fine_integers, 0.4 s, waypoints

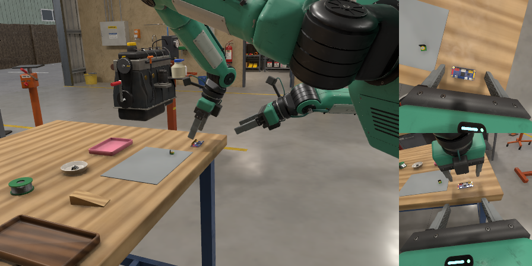R 536 234 72, 44 77 -46, 87 -49 0, 71. L 613 365 47, 19 36 -91, 88 -48 -1, 90. Camera -399 568 354, 94 -20 -29, -21 -98 -2
53570,23420,7197,-19964,-11646,-12233,7070,61294,36466,4718,-24702,-14672,-5276,9002

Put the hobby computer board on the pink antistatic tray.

53586,23331,7209,-19946,-11643,-12219,7070,61248,36545,4231,-24704,-14654,-5249,7702
